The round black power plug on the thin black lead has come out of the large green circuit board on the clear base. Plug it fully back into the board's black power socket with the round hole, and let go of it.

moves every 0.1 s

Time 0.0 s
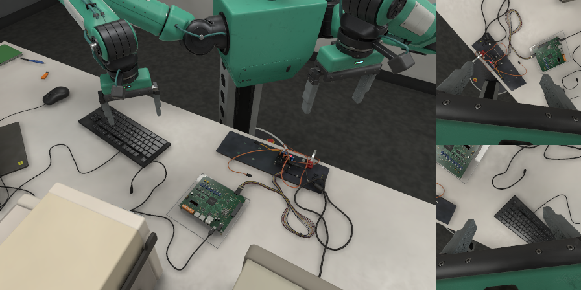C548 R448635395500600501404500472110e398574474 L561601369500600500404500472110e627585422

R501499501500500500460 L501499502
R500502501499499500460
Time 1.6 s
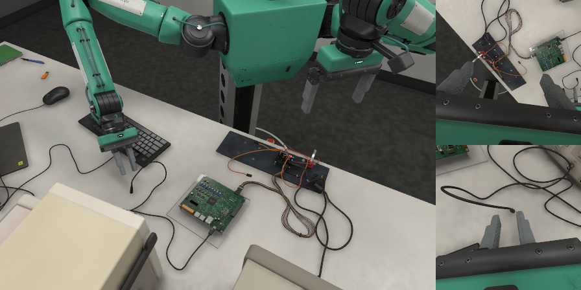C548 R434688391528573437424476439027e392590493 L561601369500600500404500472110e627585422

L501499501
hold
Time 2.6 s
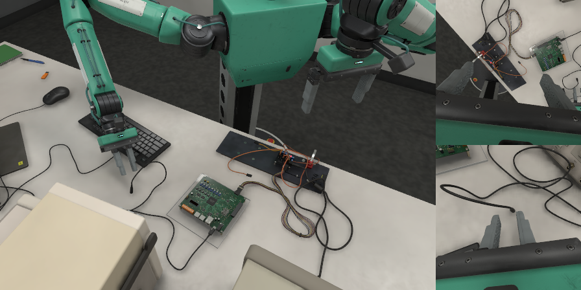C548 R434688391527572436424476440027e392591494 L561601369500600500404500472110e627585422

R501502498
R501506494
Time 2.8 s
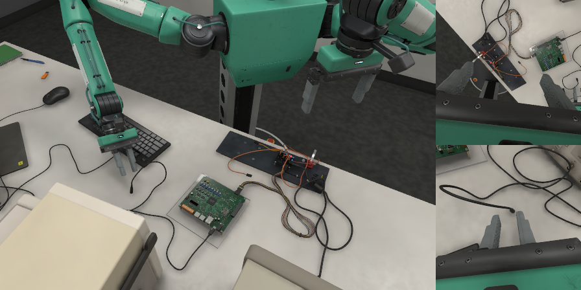C548 R434689390527572436424476440027e391592494 L561601369500600500404500472110e627585422

R502510490
R504514487
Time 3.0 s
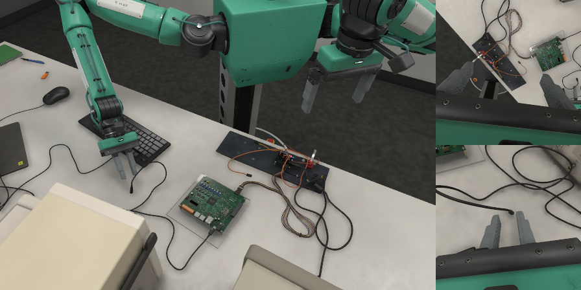C548 R434691388528572436424476440027e390596492 L561601369500600500404500472110e627585422

R504515488
R503512490
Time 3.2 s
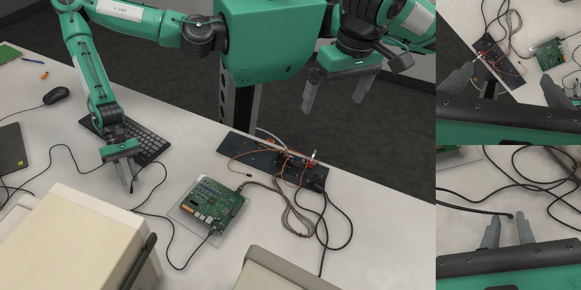C548 R435695385528572436424476440027e389602489 L561601369500600500404500472110e627585422

R502508493
R502504496
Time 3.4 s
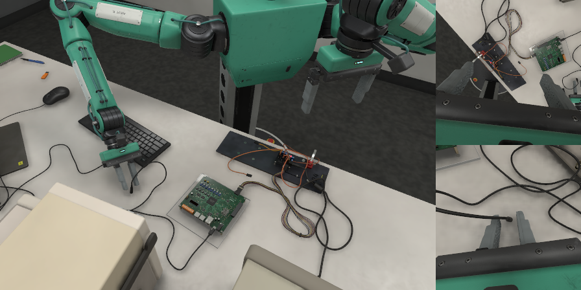C548 R435697383528572436424476440027e388605487 L561601369500600500404500472110e627585422

R502501499
hold
